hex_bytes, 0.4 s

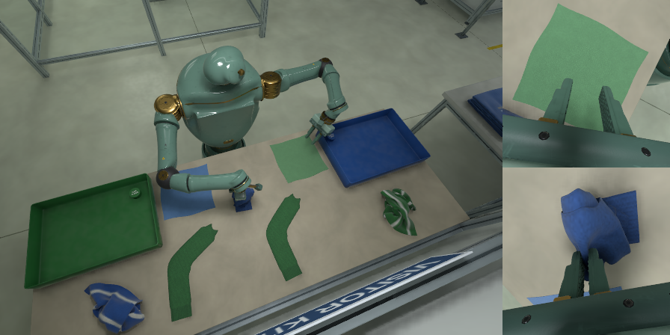R -19 1012 389, -2 99 16, 16 17 -97, 8. L 337 939 649, -36 90 -25, -57 0 82, 36. Base. Camera 1094, 4 89 46, 100 -4 0

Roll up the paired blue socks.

81C92A7B995B7F17B6F4F800800800800800800AD0800800800
